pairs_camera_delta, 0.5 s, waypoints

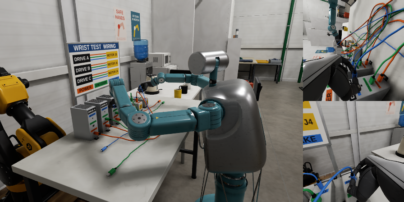R -105 -75 1597, -65 75 -11, -45 -26 85, 2, tips 16 34 106, 19 58 108, 6 45 63. L -232 36 1126, -58 66 47, -39 28 -88, 2, tips 19 -34 106, 22 -57 108, 6 -45 63. Base. Camera 530, -2 -95 -30

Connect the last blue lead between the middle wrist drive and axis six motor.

R: position x=+0 y=+1 z=+16 rotation rx=-1.0 ry=+0.2 rz=+1.6 grip=-2 thumb thumb_x=+3 thumb_y=+8 thumb_z=-3 index index_x=+1 index_y=-9 index_z=-6 middle middle_x=+0 middle_y=+1 middle_z=-2 | L: position x=-10 y=+1 z=+12 rotation rx=+0.1 ry=+0.1 rz=+0.5 grip=-2 thumb thumb_x=+2 thumb_y=-10 thumb_z=-5 index index_x=-1 index_y=+10 index_z=-6 middle middle_x=+0 middle_y=+0 middle_z=-1 | base forward=+0 left=+0 turn_left=+0.0
